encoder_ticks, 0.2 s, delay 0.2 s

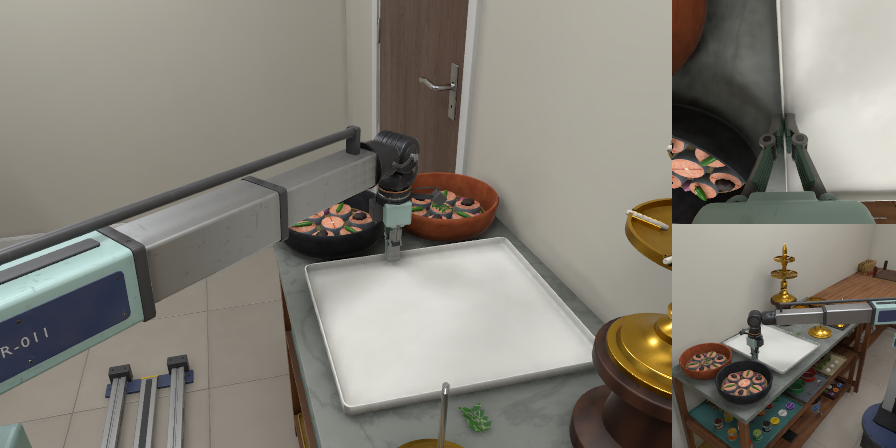R joints 51 86 208 208 2 -85 38, 604 -684 38, 4 -1 -100, -100 0 -4, 3. Torso joints 613. Base. Camera -326 -384 647, 86 -17 -48, -21 -98 -3
2633,3029,208,208,2066,1087,2486,3,613,0,0,2048

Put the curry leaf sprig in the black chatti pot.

2627,3017,212,212,2046,1078,2494,15,613,0,0,2048
